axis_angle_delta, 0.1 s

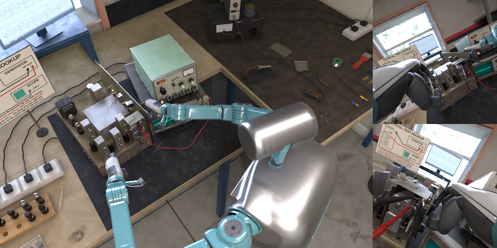R 718 -88 183, 49 22 -84, 87 -23 44, 6, tips 17 30 107, 19 58 109, 7 45 63. L 572 213 275, 27 -45 -85, -86 29 -43, 15, tips 17 -26 106, 17 -68 108, 6 -43 74. Base. Camera -53 560 1389, 38 -47 -80, -82 -58 -5

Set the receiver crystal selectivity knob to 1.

right position: 0.0 0.1 -0.1; rotation: 0.25 0.97 0.00 7.8; gripper: 0.0; thumb: 0.0 0.4 -0.3; index: 0.1 -0.9 -0.4; middle: 0.0 0.0 0.0
left position: 0.1 0.0 0.0; gripper: 1.5; thumb: 0.0 0.0 0.0; index: 0.0 0.0 0.0; middle: 0.0 0.0 0.0
base: 0.0 0.0 0.0
